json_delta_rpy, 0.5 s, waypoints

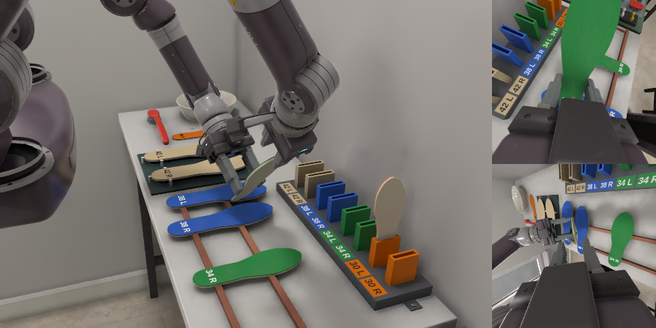R 476 -93 235, 9 66 -74, 19 -74 -64, 34. L 471 27 106, 21 -74 -64, -97 -26 -1, 46. Base. Camera 169 -790 598, 30 84 -46, 94 -34 0

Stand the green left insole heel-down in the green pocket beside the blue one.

{"right": {"position": {"x": -1.3, "y": 9.8, "z": -14.5}, "rotation": {"roll": 0.6, "pitch": -0.3, "yaw": 0.0}}, "left": {"position": {"x": 0.2, "y": -1.0, "z": 0.1}, "rotation": {"roll": 0.1, "pitch": 0.1, "yaw": 0.0}, "grip": 0.43}, "base": {"forward": 0.2, "left": 0.2, "turn_left": 0.0}}
